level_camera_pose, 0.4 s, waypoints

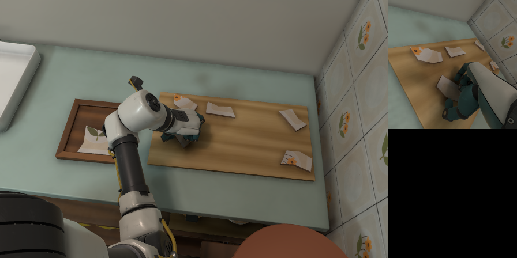R 1 766 451, 0 100 0, 91 0 41, 30, tips 16 16 107, 16 78 108, 6 44 74, -10 41 66, -21 40 59. Base. Camera 779, 4 85 52, 100 -4 0
R500691363500600500591500541030t500500500i500500500m500500500r500500500l500500500 B500500500

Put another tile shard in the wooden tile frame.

R500692363501600499591500541030m500500499r500500499
